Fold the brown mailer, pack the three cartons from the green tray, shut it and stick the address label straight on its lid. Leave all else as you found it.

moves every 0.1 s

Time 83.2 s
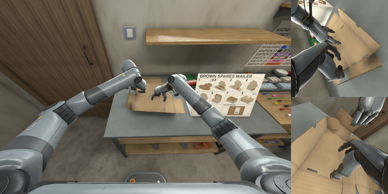C548 R527643374498600502403498526052t517500624i528594625m506544574r487541566e581597288 L485621376466589531406467493008t517473608i525441608m506456567r487458560e417582300 E500548

R522469471507519504500t499500500i500499500m500500501r500499501e543513455 L514515500490495488500t500508501i501491501m500500506r500501505
R516483478505513503500t500502499i500498499 L510515501494497493500t500512501i501485501m500500506r500501504
Rt500505499i500495499r500500502 Lt500515507i501483504r500500503
Rt500509500i499491500 Lt500510505i501488504r500500502
R498501501499500500500t500508500i499491500m500500499r500500499 Lt500504502m500500501
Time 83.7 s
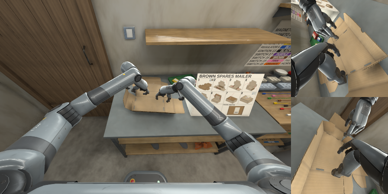C548 R532637367496600508409493540037t517509624i527583625m506543574r487540567e593600276 L488626376473594523404474491035t517489614i527420613m506456574r487459566e420584300 E500548

Rt500498500i500499500m500500501r500500499 Lt500500498m500500501r500500501
R501500499t500501500i500499500m500500501r500500501 Li500499500
Rt500507499i499491499m500500499r500500499
Rt500498500i500499500m500501500r500500501 L500501500
Rt500499500i500503500
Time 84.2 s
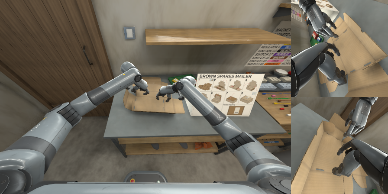C548 R532637367496600507409493540033t517511624i526577625m506544574r487540567e593600276 L488626376473593523404474491035t517489612i527419613m506456575r487459567e420584300 E500548

R504497493501503501500t500498500m500500501r500500501 L502505498498499497500
R516489475504512503500 L507517494493496490500
R525484459506519506500 L511529491489494485500
R528485450506521507500 L512533491489494485500
R526494451504522506500e512512426 L511532493490495486500
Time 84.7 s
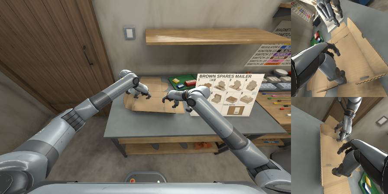C548 R542631350491598518424482562034t517511624i527581625m506544575r487540567e602605254 L493639373492599507401493486035t517489612i527419613m506456575r487459567e421590297 E500548

R519510460501524506500e496516431 L505528496492496488500
R510523474499523506500e483518447 L501522498495498492500
R500530494498516504500e478518474 L500512499498499496500
R495532508497510502500
R494529512497506501500
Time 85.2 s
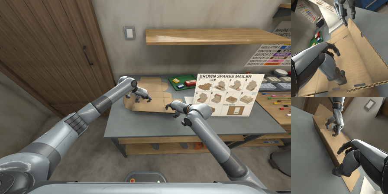C548 R544644343489598518448479583034t517511624i527581625m506544575r487540567e595613233 L494646371502600500401502483035t517489612i527419613m506456575r487459567e424594295 E500548

R495521510
R497510505500501500500
hold
hold
hold
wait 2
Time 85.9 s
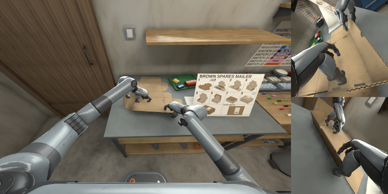C548 R543648345489598518449479583034t517511624i527581625m506544575r487540567e592615234 L494646371502600500401502483035t517489612i527419613m506456575r487459567e424594295 E500548

L499499499
L499498497
L499498497
hold
L500499500
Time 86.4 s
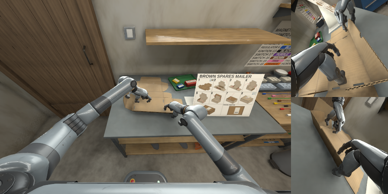C548 R543648345489598518449479583034t517511624i527581625m506544575r487540567e592615235 L494645371502600500401502483035t517489612i527419613m506456575r487459567e423595294 E500548

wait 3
Rt500496501i501506501
Rt500488501i501514501
Rt500481499i502517500
Rt500481497i501514498
Ri501510498
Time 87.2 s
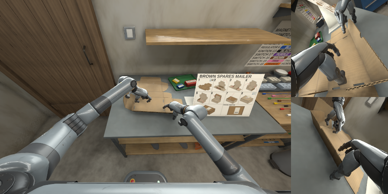C548 R543648345489598518449479583062t517493623i528599625m506544575r487540567e592615235 L494645371502600500401502483035t517489612i527419613m506456575r487459567e423594294 E500548

hold
hold
hold
Rt500504501i500499500 L496506507500503500500
Rt500514502i499494501 L492512514500507500500
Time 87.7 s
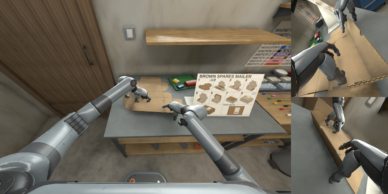C548 R543648345489598518449479583067t517490622i529604624m506544575r487540567e592615235 L493647373502600500401502487035t517489612i527419613m506456575r487459567e424594295 E500548

Rt500517499i499489501 L492515515500507500500
Rt501515494i499486498 L494515512500505500500
Rt500511489i499488494 L495514506500503500500
Rt500505493i499490490 L496511501
R498499499t500503494i500495493 L491506500
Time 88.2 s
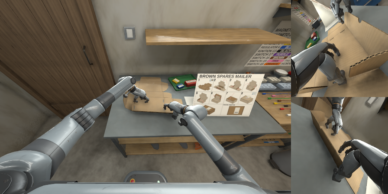C548 R543648345489598518449479583036t517510614i527583617m506544575r487540567e592615235 L490653377502600500400502494034t517488611i527419613m506456575r487459567e430591299 E500548

R494499498t500501499i500498497 L483505499
R485500498t500505499i500497501m500500499r500500499 L476505499
R477500498t500500499i500499497m500500499 L471505497t500502501
R473500498t500502499i500497499 L470505496t500503501
R473500497t500504499i500495499m500500497r500500497 L470505496t500503502
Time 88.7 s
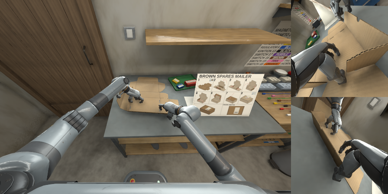C548 R533648344489598518449479583032t517513612i527580614m506544574r487540566e588618236 L478653376502600500400502494033t517486611i527418613m506456575r487459567e424592297 E500548

R474500497t500499500i500501499m500500501r500500501 L471505496t500504502i500501501
R475500498r500500501 L472505496i500502501
R479500499m500500502 L476505497t500506502
R485500499 L482505498
R492500499t500499500 L491498498i500501500
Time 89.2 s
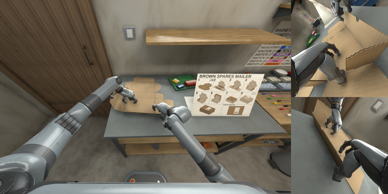C548 R522648343489598518449479583034t517512612i527581613m506544575r487540566e581621237 L467653375502600500400502493033t517487612i527420614m506456575r487459567e417593294 E500548

L501492497500499500500t499506501
L512490490500494500500t499503500i500499499
L518493481500490500500t500498499e483508483
L513497484500492499500i500499500
hold
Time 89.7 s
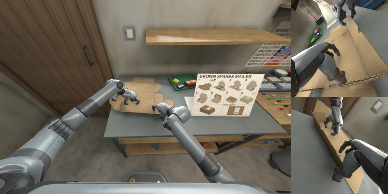C548 R522647343489598518449479583034t517512612i527581613m506544575r487540566e580621237 L473650369502600500401502483035t517489612i527419613m506456575r487459567e411595288 E500548

hold
R500501501 Lt500499500
hold
hold
L500498499
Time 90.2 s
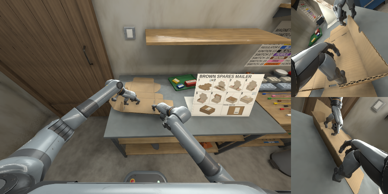C548 R522648343489598518449479583034t517512612i527581613m506544575r487540566e580621237 L473650369502600500401502483034t517488612i527419613m506456575r487459567e411595288 E500548

hold
R500500500
hold
R500500499
hold
L504501500
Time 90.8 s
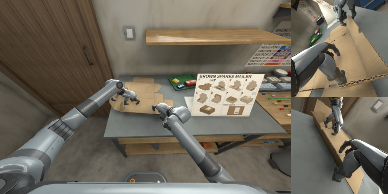C548 R522648342489598518449479583034t517512612i527581613m506544575r487540566e580621236 L473650369502600500401502483034t517488612i527419613m506456575r487459567e411595288 E500548

L510504501500501500500
R501498504 L510509501
R503496511500501500500 L506515500500501501500
R504494516 L501519500
R503493519500502500500 L499520500
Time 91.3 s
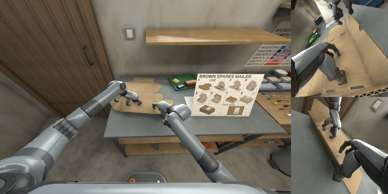C548 R523646347490598518450479584034t517511612i527581613m506544575r487540566e580621241 L476653370502600500401502484034t518488611i527419613m506456575r487459567e415596290 E500548

R502496523 L500523499
R501500529 L500523499
R497504532 L499523499
R492507533 L500523499
R486509530501503501500 Lt498500503i500502502
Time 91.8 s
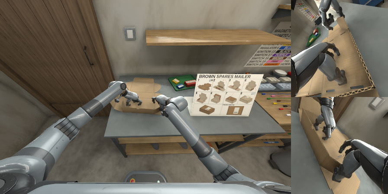C547 R522646361490598518451479585035t518511612i527581613m506544575r487540566e577620255 L476654371501600501401501484035t518488610i527418611m506456575r487459567e416596291 E500548

R481509527503509502500t499501500
R478509521504515502500e466509501 Li500501503
R474508515506520503500e466509495 Lt498499504i500501503
R473507508507520503500e469507491 L498523499
R475505500506518502500e475505490 Lt497498504
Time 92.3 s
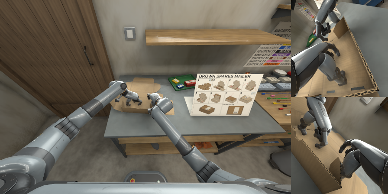C547 R510648369492595529476470592034t516512612i527581613m506544575r487540566e562623256 L476653371501600501401501484036t518490611i527420612m506456575r487459567e416596292 E500548

R479504495504513501500t501500500e485503492 Li500499503
R483505492502508500500e496502496
R488505494e501500499 Lt497497503i500498502
Re502500500 Lt497496503
Rt501500500 Li500497502
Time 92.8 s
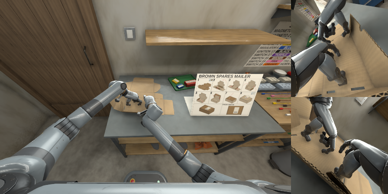C547 R503649365496594535488465593034t517512612i527581613m506544575r487540566e558624254 L476653371501600501401501484035t518490611i527421613m506456575r487459567e415596292 E500548

Lt497495503
R506499507499497500500t501499500e512497506
R517491513498492500500t501499500 Li500497503
R526485513495486499500 Lt496495503
R529483504492480498500e546486516 Li500497503
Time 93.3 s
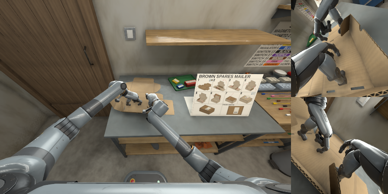C547 R509645367493595531478468592034t518512612i527581613m506544575r487540566e568621259 L476653371501600501401501484035t518489611i527420613m506456575r487459567e416596291 E500548

R529483494492478497500 Lt496494502
R527482486493480497500t499500500 Li500496502
R523486495494483498500
R518494518497485499500 Lt496494502
R515503539499486500500 Lt496494502
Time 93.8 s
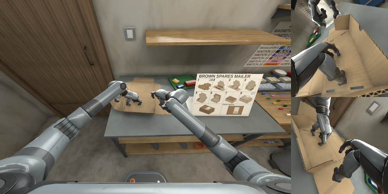C547 R522636365489598519446478581034t517511612i527581613m506544575r487540566e590611265 L476653372502600501401502484035t518489611i527419613m506456575r487459567e415596292 E500548

R515509550500489501500
R516513552500491501500 L499524499
R516516550500492501500 Lt496494502
R515518545500492501500
R512521538500492501500 Lt496493502i500497503
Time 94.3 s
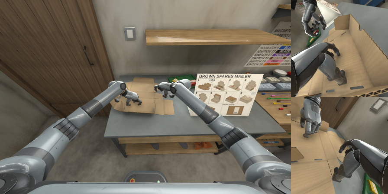C547 R531641389484597517432477570034t517511612i527581613m506544575r487540566e589599284 L476653371502600501401502484035t518489611i527419613m506456575r487459567e415596291 E500548

R508522529500493500500
R506522521500493500500
R503518514500495500500
R501511508500498500500
hold
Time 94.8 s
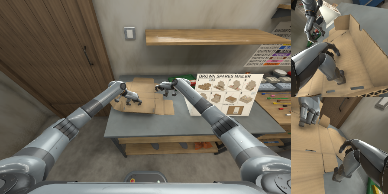C547 R533648397482597516426476562034t517511612i527581613m506544575r487540566e582595292 L476653371502600501401502484032t515486610i527419613m506456575r487459567e415596291 E500548

R501504504500500500500 Lt499496502i500496503
Lt500497502
hold
R501509505 Lt501497502
R501517507499500500500 Li500495503
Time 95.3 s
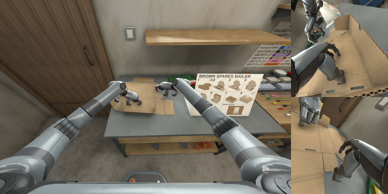C547 R534649397482597516426476562034t517511612i527581613m506544575r487540566e581595292 L476653371503600501401503484032t515486610i527419613m506456575r487459567e415596291 E500548

R501521507 Lt501498503
R500518505 Lt502498503
R499512505 L499524499499500501500
R495508504 Lt502499502
R492508504 Lt503499502
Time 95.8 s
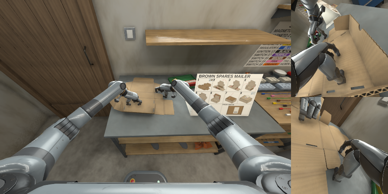C547 R533654398482597516426476562034t516512611i527581613m506544575r487540566e578595294 L476653372503600501401503485032t516486610i527419613m506456575r487459567e415596292 E500548

R490508505
R490506504t501500501 Lt503499503
R491502504500500502500t502501501 L498524499i500493504
R492501504 Lt504499503
R493502504500500502500t504503500 Li501492503
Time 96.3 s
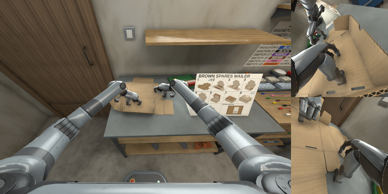C547 R531653398482597516426476562037t514509613i527581613m506544575r487540566e577595294 L476653371503600501401503485033t516488610i527421613m506456575r487459567e415596291 E500548

Rt505504499 L497524498
hold
Rt506505499 Li501492503
R493502503500500502500t506506498 L498524498t505499502
R492501503501500503500 Li501492503
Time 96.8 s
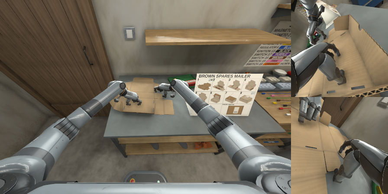C547 R532653398481597517426474562036t515509613i527581613m506544575r487540566e577595294 L476653371503600501401503486032t516487610i527420612m506456575r487459567e415596291 E500548

R491499503502501504500t507506498 Lt505500503
R491495503504501506500t507506498 Lt505500503i501491504
R491490502506500509500t508507497
R491488501507500511500 L499523498
R489486501506501510500
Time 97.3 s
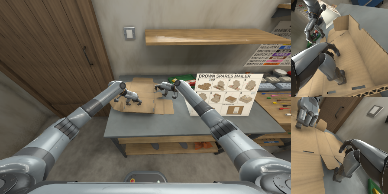C547 R531647398469591527430459558033t516513611i527581613m506544575r487540566e580598290 L476653371503600501401503486033t517487610i527420613m506456575r487459567e415596291 E500548

R485486502
R481487503t507504499 Li501490504
R478488504t507502500
R475492504499500500500 Lt505501502
R475492505498500499500t502500501 Li501490503
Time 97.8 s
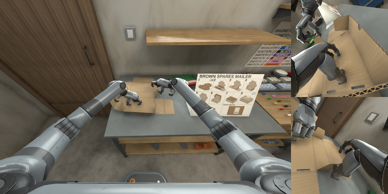C548 R522639399468591527430458558030t523516609i527581613m506544575r487540566e581598289 L476653371503600501401503486032t518486610i527419613m506456575r487459567e416596291 E500548

R476497505496500497500t500499502 L499524497
R476504506496501496500t500498502 L500524498
R475511507495501495500t499498502 Lt503502502
R474516507495500494500t498498502 Lt502502503i501490504
R476519507495500494500t497498501
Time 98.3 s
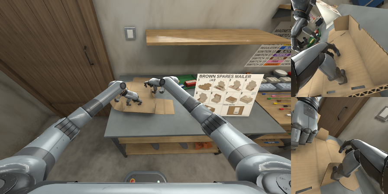C547 R509641400476595520427469561034t521512612i527581613m506544575r487540566e572596295 L477653371503600501401503485033t519487610i527420613m506456575r487459567e416596291 E500548

R478521506496500495500t496499500 Lt501502503i501489504
R481520506496500496500t496499500 L499523498
R486520505497500497500t497500500 Li501488504
R490519505498500498500t498500500 Lt500502503
R491519505498500498500 L498523497
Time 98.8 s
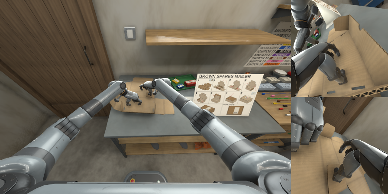C547 R501650401482597515426476563035t516511612i527581613m506544575r487540566e561593300 L476653371503600501401503485033t519488610i527420613m506456575r487459567e416596291 E500548

R493515505t499501499 Li501487504
Rt500501499 Lt499502502
hold
L500524498i501487503
R502501503t501500501 L499524498t498503502
R508489502500500501500 Li501486503
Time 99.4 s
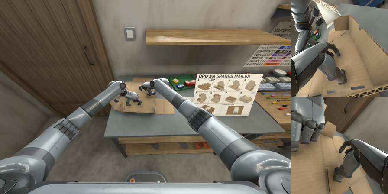C547 R500651401483598514425478563034t516512611i527581613m506544575r487540566e558592301 L476653371504600501401504485033t519487610i527420613m506456575r487459567e416596291 E500548

R516478502t501499501
R523474500500500501500t501499501 L500523498t497503502
R525475498500500501500 Lt497504502
R526476497e531498493
R531481494499503501500t500500499 Lt497504502
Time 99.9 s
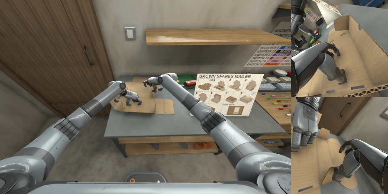C547 R511636399482597516426476563035t517511612i527581613m506544575r487540566e573593297 L476653371504600501401504484032t519487610i527419613m506456575r487459567e416596291 E500548

R541490489498510502500 Lt496505502
R549500483498515503500
R551510477498518502500
R549520474498518501500 L499523498
R545527473498516500500 Li501486504
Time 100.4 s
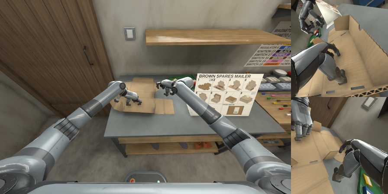C547 R535636387483597519446475580035t517511611i527581613m506544575r487540566e592601278 L476653371504600501401504484033t518487610i527420613m506456575r487459567e415596291 E500548

R540529475499513500500 Lt495504502i501485504
R535528479500510499500
R529525485500508498500
R524522491500507497500
R516516496
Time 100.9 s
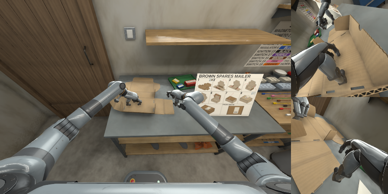C547 R553648374490597522461475589035t517511611i527581613m506544575r487540566e598607260 L476653371504600501401504484033t518487610i527420613m506456575r487459567e415597291 E500548

R507510500499502499500
Lt495505501
Li501484503
hold
Lt495505502
Lt496505502
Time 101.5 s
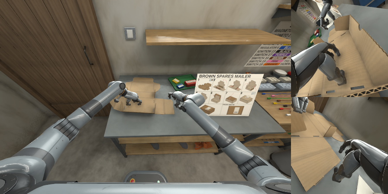C547 R555649373491597522462476590035t517511611i527581613m506544575r487540566e598607258 L476653371504600501401504484034t516488609i527419613m506456575r487459567e415597291 E500548

R500505505
R500506507 Lt497505502
R500506507
Lt498505502
hold
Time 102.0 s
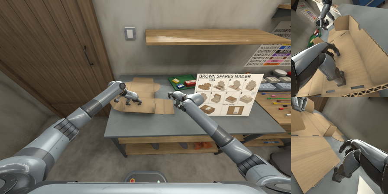C547 R555650374491597522462476589035t517511611i527581613m506544575r487540566e598608259 L476653371504600501401504484036t515490609i527419613m506456575r487459567e415596291 E500548

R500503504 Lt499505502
Lt500504502
R500505504
R500509504500499501500 Lt501503502
R500512504 Li501486504
R500514503499499500500
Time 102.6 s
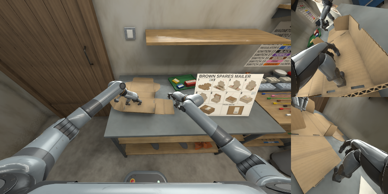C547 R555652375490597522462475589035t517511611i527581613m506544575r487540566e597608259 L476653371503600501401503485038t515492609i527419613m506456575r487459567e415596291 E500548

R499513503 Lt502504502
R496508504
R494507504t500500501
R492506505 Lt503503502
R492505504500500501500 Lt503503502
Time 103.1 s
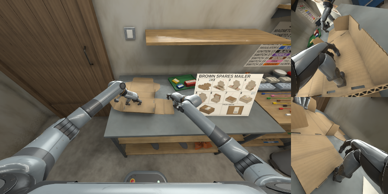C547 R553654375491597522461476589034t515512611i527581613m506544575r487540566e596608260 L476653372503600501401503485038t515492609i527419613m506456575r487459567e415596291 E500548

R494502504501500501500
R495499504502500501500t504500501 Lt504503502
Rt505501501
Rt506501500
Rt507502500 Lt504503502i501484503
Rt507503500
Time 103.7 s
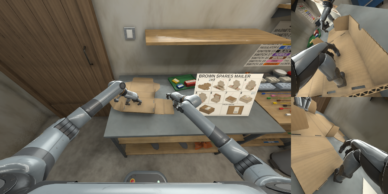C548 R552653375490597524460474588036t514510612i527581613m506544575r487540566e596609260 L476653371503600501401503486038t516493609i527420613m506456575r487459567e415596291 E500548

Rt508503499 Lt505503502
R494500503500501502500
R494498503502501502500t508504499
R493495503505501503500t509504499
R493491502508501505500 Lt505503502i501484503
